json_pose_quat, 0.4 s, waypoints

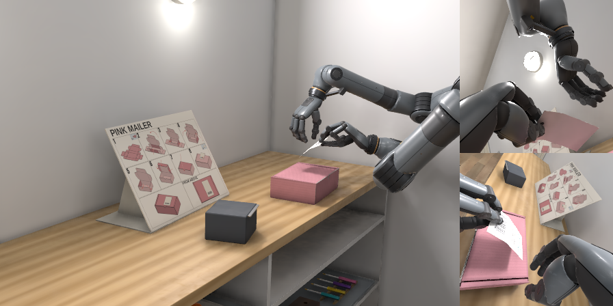R 661 -118 1015, -7 -14 -99, 49 86 -16, 24, tips 16 26 124, 25 67 125, 6 67 125, -14 67 121. L 568 -28 1028, 82 41 -39, -36 -17 -92, 0, tips 16 -39 123, 24 -52 124, 6 -53 125, -14 -43 56. Base. Camera -143 1747 1406, 50 -84 -22, -85 -52 2
{"right": {"position": [0.661, -0.118, 1.015], "rotation": [0.014, -0.257, -0.963, 0.077], "gripper": 0.024, "thumb": [0.016, 0.026, 0.124], "index": [0.025, 0.067, 0.125], "middle": [0.006, 0.067, 0.125], "ring": [-0.014, 0.067, 0.121]}, "left": {"position": [0.568, -0.028, 1.028], "rotation": [0.469, -0.708, 0.443, -0.288], "gripper": 0.000, "thumb": [0.016, -0.039, 0.123], "index": [0.024, -0.052, 0.124], "middle": [0.006, -0.053, 0.125], "ring": [-0.014, -0.043, 0.056]}, "base": [0.000, 0.000, 0.000]}

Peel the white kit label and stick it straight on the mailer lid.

{"right": {"position": [0.657, -0.110, 1.019], "rotation": [0.016, -0.183, -0.979, 0.090], "thumb": [0.017, 0.026, 0.124], "middle": [0.006, 0.067, 0.124]}, "left": {"position": [0.568, -0.027, 1.026], "rotation": [0.466, -0.708, 0.445, -0.289], "thumb": [0.017, -0.045, 0.121], "index": [0.024, -0.048, 0.123], "middle": [0.006, -0.051, 0.124], "ring": [-0.013, -0.043, 0.056]}}
